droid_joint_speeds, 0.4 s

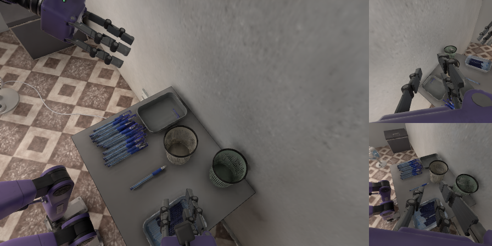R joints 8 57 39 133 -80 77 -29, 427 -264 843, 33 65 -68, 83 -55 -12, 36. L joints -10 105 40 144 48 -20 -130, 511 116 949, 62 -64 -46, -72 -70 0, 48. Torso joints 280. Camera 372 -296 1347, 33 34 -88, 82 -57 8

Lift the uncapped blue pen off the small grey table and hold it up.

[0.66, 0.39, -1.30, 0.14, -0.85, 0.01, 1.59, 0.72, 0.00, 0.00, -0.01, 0.00, -0.01, 0.00, 0.01, 0.87, 0.001]
